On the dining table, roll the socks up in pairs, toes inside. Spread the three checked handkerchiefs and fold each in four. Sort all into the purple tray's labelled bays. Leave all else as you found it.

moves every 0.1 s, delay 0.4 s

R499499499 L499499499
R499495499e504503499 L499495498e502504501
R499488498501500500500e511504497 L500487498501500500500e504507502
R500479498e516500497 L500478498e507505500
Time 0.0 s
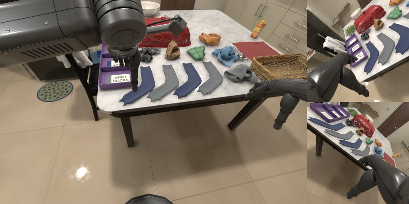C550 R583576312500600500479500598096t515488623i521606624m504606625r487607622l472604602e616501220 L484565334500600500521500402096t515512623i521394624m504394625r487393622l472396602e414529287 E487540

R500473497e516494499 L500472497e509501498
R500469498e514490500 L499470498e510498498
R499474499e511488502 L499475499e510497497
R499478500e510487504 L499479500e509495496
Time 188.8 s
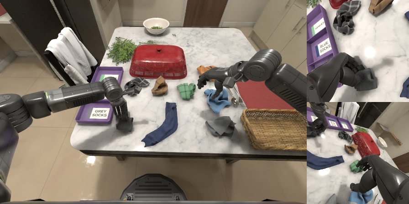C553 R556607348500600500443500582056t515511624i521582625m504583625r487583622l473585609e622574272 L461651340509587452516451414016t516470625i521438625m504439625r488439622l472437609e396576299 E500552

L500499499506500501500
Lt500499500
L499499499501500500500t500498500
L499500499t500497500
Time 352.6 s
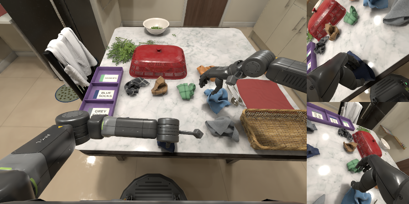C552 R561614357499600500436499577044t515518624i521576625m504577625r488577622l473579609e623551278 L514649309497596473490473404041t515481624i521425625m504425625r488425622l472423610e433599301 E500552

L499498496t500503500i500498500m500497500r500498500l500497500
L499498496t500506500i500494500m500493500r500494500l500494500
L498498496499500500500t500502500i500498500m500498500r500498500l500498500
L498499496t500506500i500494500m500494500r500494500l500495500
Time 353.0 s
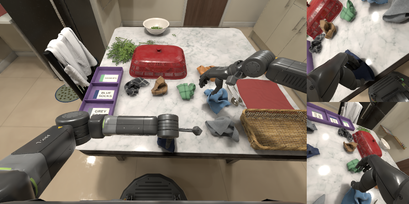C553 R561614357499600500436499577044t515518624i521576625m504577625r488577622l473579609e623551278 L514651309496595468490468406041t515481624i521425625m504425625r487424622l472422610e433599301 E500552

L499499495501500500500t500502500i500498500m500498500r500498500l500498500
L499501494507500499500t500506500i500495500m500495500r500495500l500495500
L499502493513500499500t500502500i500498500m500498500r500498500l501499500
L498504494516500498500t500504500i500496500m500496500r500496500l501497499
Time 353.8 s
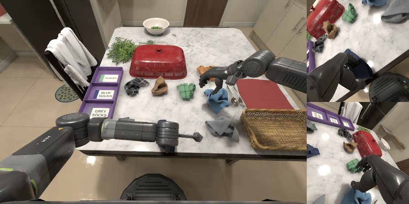C553 R561614357499600500436499577044t515518624i521576625m504577625r488577622l473579609e623551278 L513651306497597477490476403059t515490624i521416625m504416625r487416622l472413610e433601300 E500552

L499501498516510497500t500499500i500501500m500502500r500501500l500501500
L499499497516507497500t500496500i500502500r500504499l500503500
L498497496517503496500t500502500i501500500r500498499l500498500
L498496496517500495500i501500500r500498500l500498500
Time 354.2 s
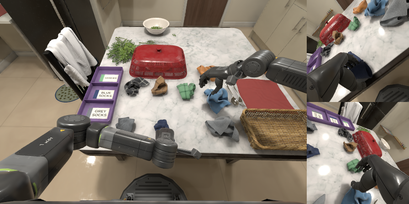C553 R561614357499600500436499577044t515518624i521576625m504577625r488577622l473579609e623551278 L513653306501600503482503402061t515491624i521415625m504414625r487415622l473414609e431601299 E500552

L498496496516500495500t500499500i500502500m500503500r500500501l500500499
L499497495513500496500t500495500m500501500r500505500l500505500e500512490
L498498495510500497500t501487499i499506500m500502500e499513488
L498500495509500498500t500497500i500504500m500504500e498512487
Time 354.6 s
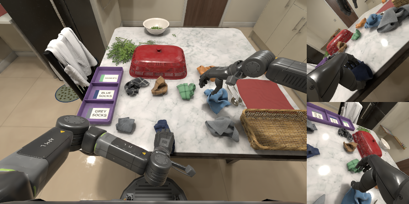C552 R561614357499600500436499577044t515518624i521576625m504577625r488577622l473579609e623551278 L513652306507596527475527407057t515488625i521417625m504416625r487418621l473415609e430603297 E500552

L498500494509500498500t500494499i500505500r500504500l500504500e499511488
L497500494508500498500t500501500i500502500m500501500r500502500l500502500e499510488
L497500495506500498500i500503500m500505500r500503500l500503500e498509489
L499499498500500500500t500493499i500505499m500503499r500504500l500504500
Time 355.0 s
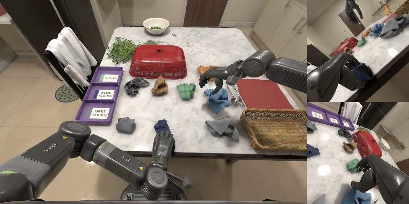C553 R561614357499600500436499577044t515518624i521576625m504577625r488577622l473579609e623551278 L513651305511590541477543413050t515483624i521419625m504418625r487421622l472419609e429607294 E500552

L499500500492500502500t501483497i500509498m500505499r500504500l500504500
L500499501487500503500t502475494i499513498m500506499r500504500l500504500
L500500501486500504500t501483495m500506499r500504500l500504500
L500501501486500504500t500494499m500505500r500505500l500505500
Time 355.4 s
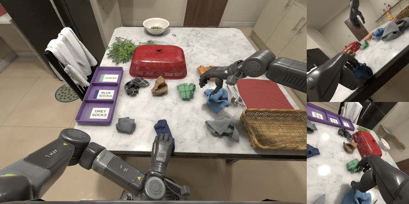C552 R561614357499600500436499577044t515518624i521576625m504577625r488577622l473579609e623551278 L513651303514585551478553418043t515481624i521424626m504422625r487424621l472422609e428611289 E500552

L499502501486500503500t499502501i500501500r500505500l500505500
L499503501486500503500t499506503i501499501r500502500l500502500e500495506
L500503501487500503500t499512503i501495501m500499501r500498500l500498500
L500502501491500502500t499515503i501493501m500497501r500495500l500495500
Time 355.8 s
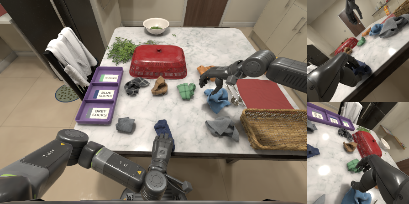C553 R561614357499600500436499577044t515518624i521576625m504577625r488577622l473579609e623551278 L513652303510592538476539411011t517459619i520436624m504429624r487429621l472427609e427610289 E500552

Lt499512502i500493501
Li500494501
Lm500499501
Li500497501m500499501
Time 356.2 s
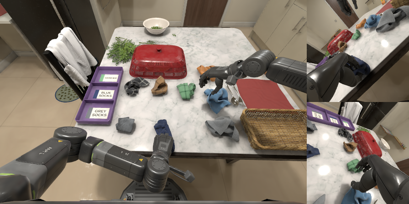C553 R561614357499600500436499577044t515518624i521576625m504577625r488577622l473579609e623551278 L513653302505598518475519405020t515468623i521434624m504431625r487432621l472430609e427608292 E500552

hold
hold
Li500499500
hold
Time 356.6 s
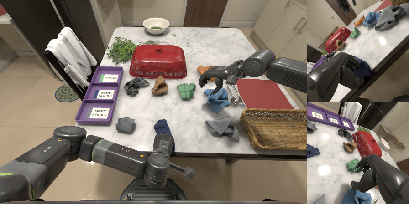C553 R561614357499600500436499577044t515518624i521576625m504577625r488577622l473579609e623551278 L513653303505599516474517405034t515477624i521428626m504428626r487429621l472427609e427608292 E500552

Li500500499
L499500497t500502500i500498499m500499499r500498500l500498500
L498500490499500501500
L498500485498501501500t501503500i500496500m500497499r500497500l500497500
L498500484498501501500m500498500
L498500487498501501500t500503500i500497500m500497500r500498500l500497500
L498501490498501501500
L498502494501501500500t500502500m500498500r500498500
L498502496506501498500i500500501m500499501r500499500e500500499
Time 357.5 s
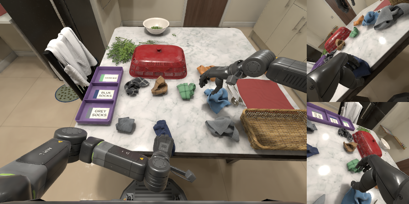C553 R561614357499600500436499577044t515518624i521576625m504577625r488577622l473579609e623551278 L512653299504599515474515405039t515479624i521425625m504425625r487426621l472424609e427610290 E500552

L498503497510500497500t500501500r500499500
L499505498513500496500
L499505497513500496500t500501500r500499500l500499500
L499505497513500496500m500501500
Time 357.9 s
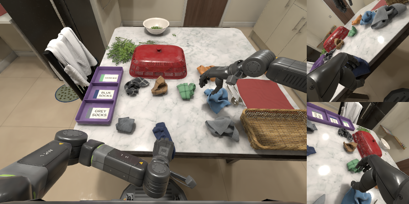C553 R561614357499600500436499577044t515518624i521576625m504577625r488577622l473579609e623551278 L512654295504599515472516405045t515482624i521422625m504422625r487424621l472422609e427610289 E500552

L499505498513500496500t500499500i500502500r500503500l500502500
L499504499512500496500t500494499i500504499m500502499r500506500l501505500e498508488
L499503500510500497500t500498500m500505499r500503500l501502500e496509486
L499503501510500497500t500494499i500504499m500503499r500504500l500503500
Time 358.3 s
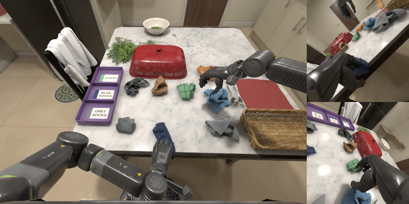C552 R561614357499600500436499577044t515518624i521576625m504577625r488577622l473579609e623551278 L512655295509594532474533409046t515483624i521422626m504421626r487423621l472421609e428613287 E500552

L500503501510501497500t500501500i500501500m500501500r500501500l500501500
L500502501510501497500t500501500r500502500l500502500
L500501502t501493499i500504500m500502500r500502500l500502500e499505493
L500498503497499500500t500500501i500501501m500501501l500501500e497502497
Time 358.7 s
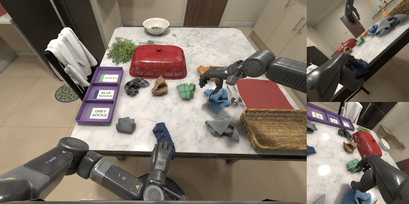C552 R561614357499600500436499577044t515518624i521576625m504577625r488577622l473579609e623551278 L512657295513587547476549416040t515479624i521425625m504424625r487426622l473424609e427616282 E500552

L500496504489499503500t500498501i500504500m500504501r500504500l500503500
L500494504486500504500t499499501i500505500m500504500r500503500l500503500
L500494504485500504500t500496500i500506500m500505500r500504500l500505500
L500495504486500504500t500496500i500505500m500505500r500503500l500503500
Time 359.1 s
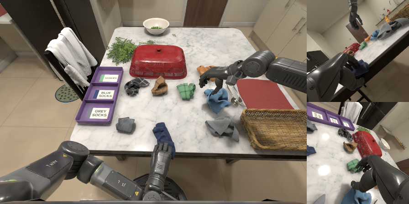C552 R561614357499600500436499577044t515518624i521576625m504577625r488577622l473579609e623551278 L512657296516582556477558422034t515476623i521427625m504425625r487429622l472427609e426617280 E500552

L500496504487500504500t500496500i500506500m500505500r500504500l500504500
L500496503487500503500t500496500m500505500e501494509
L500496503487500503500t500496500i500506500m500505500r500504500l500504500
L501497503489500503500t500497500m500505500
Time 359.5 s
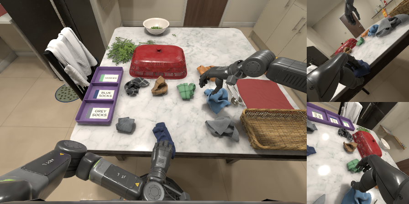C552 R561614357499600500436499577044t515518624i521576625m504577625r488577622l473579609e623551278 L512655297511590541475543413030t515475624i521431626m504429625r487432622l472430609e426616282 E500552

L501498504490500503500t500496500i500505499m500505500r500504500l500504500
L500498504491500503500t500498500m500501500r500504500l500504500
L500498503493500502500t501486495i499510497m500504498r500505500l500506500
L499499501496500501500t502477491i499514495m500506497r500505500
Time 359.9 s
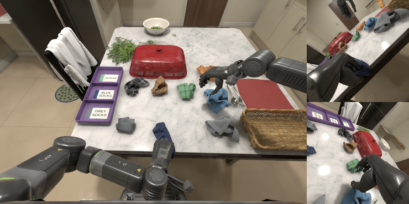C552 R561614357499600500436499577044t515518624i521576625m504577625r488577622l473579609e623551278 L512654298507597524473525407020t515470624i521436626m504434625r487436622l472434609e426613285 E500552

Lr500503500
Lt502485494i500510496
Lt502488496i500509497m501502500
Lt501493497i500507498m501501500r500501500
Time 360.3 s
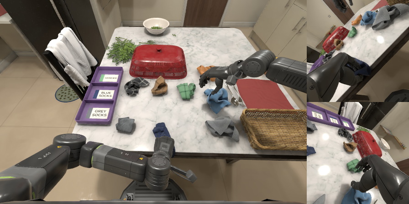C553 R561614357499600500436499577044t515518624i521576625m504577625r488577622l473579609e623551278 L513653299503599511472512405010t515465624i521441625m504438625r487441622l472440609e427612287 E500552

Lt501489496i499509498m500502500l500501500
Lt502484494i499511496m500504499
L500499500t502480492i499514495m500505499r500501500
L500498500t503476490i499516494m500506498l500501500
L499498500500500499500t503475489m500506498r500502500
L499497500t503474487i499518492m500507497l500502500
L499496501499499500500t503473487i499519492m501508497r500502500
